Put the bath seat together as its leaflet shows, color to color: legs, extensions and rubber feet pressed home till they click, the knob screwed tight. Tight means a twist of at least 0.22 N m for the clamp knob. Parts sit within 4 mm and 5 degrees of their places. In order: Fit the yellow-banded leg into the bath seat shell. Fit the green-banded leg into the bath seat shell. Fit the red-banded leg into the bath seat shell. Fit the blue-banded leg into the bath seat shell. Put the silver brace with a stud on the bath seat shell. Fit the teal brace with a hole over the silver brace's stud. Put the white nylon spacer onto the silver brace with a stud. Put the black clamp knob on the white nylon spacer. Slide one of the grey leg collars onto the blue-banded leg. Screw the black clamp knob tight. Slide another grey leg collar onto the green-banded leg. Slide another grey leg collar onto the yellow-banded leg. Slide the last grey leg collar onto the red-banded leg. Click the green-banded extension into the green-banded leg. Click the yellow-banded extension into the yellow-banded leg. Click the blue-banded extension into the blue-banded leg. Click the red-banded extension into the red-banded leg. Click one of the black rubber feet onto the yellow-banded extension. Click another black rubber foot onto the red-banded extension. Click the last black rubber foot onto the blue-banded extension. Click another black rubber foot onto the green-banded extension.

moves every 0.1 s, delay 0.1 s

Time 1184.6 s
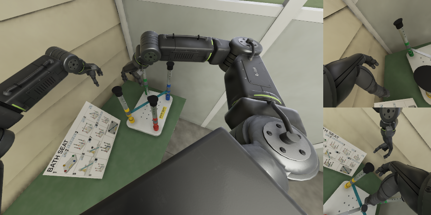C556 R472587348497600503408496539069t512499605i520580606m505580606r492534555l482532550e570549336 L422596364502600503513503401068t512501605i520420605m505421605r492466555l482467550e405556265

hold
hold
hold
L498492496499496498500t500499500i500504500m500503500
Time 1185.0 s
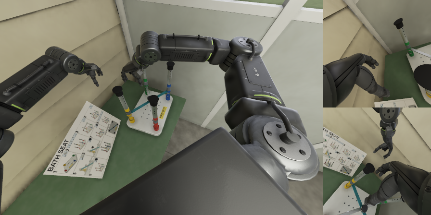C556 R473587348497600503408496539069t512499605i520580606m505580606r492534555l482532550e571549337 L422596364502600503513503401068t512501605i520420605m505421605r492466555l482467550e405556266

L493486491499491496500t500493500i500509500m500508500
L485485483498485493500t500489500i500513500m500512500
L478489476497481491500t500490500i500506500m500511500
L473497470496479490500t500492500i500505500m500505500
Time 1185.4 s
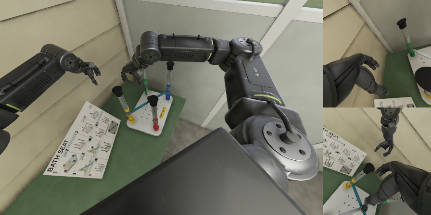C556 R473587348497600503408496539069t512499605i520580606m505580606r492534555l482532550e570549337 L420593361506600502523501403050t513493605i520431605m505430605r492466555l482467550e402555263

L470503467496477489500t500498500i500503500m500503500
L468509465496477489500t500497500m500501500
L467513463496476489500t500497499i500502500m500503499
L466517462496477489500t501486497i499507499m500508498r500499498l500500499e480506469
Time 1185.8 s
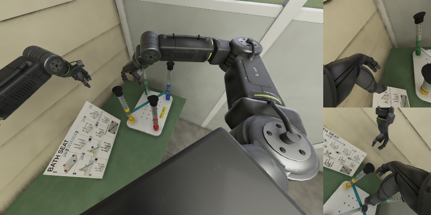C556 R473587348497600503408496539069t512499605i520580606m505580606r492534555l482532550e571549337 L410595350519598502548492412040t513488605i520435605m505435605r492466555l482467550e396557255

L465519461496477489500t500498500i500501500m500501500r500500501l501500500
L465521461496477489500t500503501i500498501m500497501r500500501
L465523461495476489500i500496500l500500501
L465525461495476489500i500498500
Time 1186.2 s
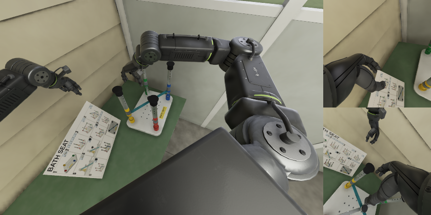C556 R473586348497600503408496539069t512499605i520580606m505580606r492534555l482532550e571549337 L401600340529596504564484425037t513485605i520435606m505436605r492466556l483467550e390559244

L465527461496476489500t500501500
L466529461496477489500
L466530461496477489500
L466531461496477489500
